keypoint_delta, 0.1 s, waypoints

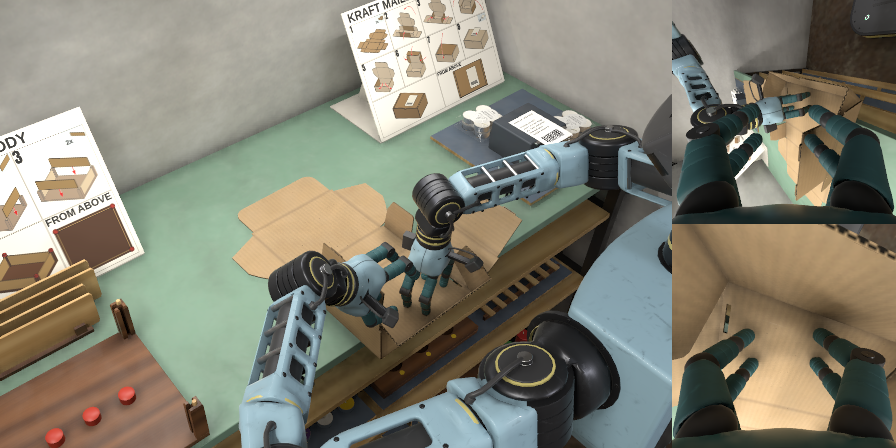R 163 991 874, -1 100 0, -50 0 -87, 60, tips 19 -38 131, 19 38 131, -19 38 131, -19 -38 131. L 87 824 736, 59 61 53, -47 79 -40, 50, tips 18 33 131, 19 -33 131, -19 -33 131, -19 32 130. Base. Camera 1808, 0 69 73, 100 0 0

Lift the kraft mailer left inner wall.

R500504499502500505497501498t500499501i500502501m500500500r500500500 L480442516471510498472538496t500494500i500505500m500505500r500500501 B501501499
